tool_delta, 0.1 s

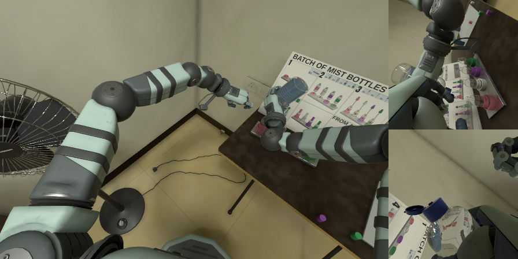R 326 438 484, 79 14 60, -52 -36 77, 43, tips 13 11 104, 17 68 104, 3 66 104, -10 69 101. L 178 474 476, 36 89 29, -89 23 39, 18, tips 13 -18 91, 14 -60 91, 5 -36 62, -8 -33 56. Base. Head 13 52. Camera 651, 0 79 61, 100 0 0

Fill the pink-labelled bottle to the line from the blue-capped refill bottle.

R495500479503519524485t501521497i499487499m500493498r500497500 L522487451508522519497t501499500i501505500m500500500r500500500 B500500500
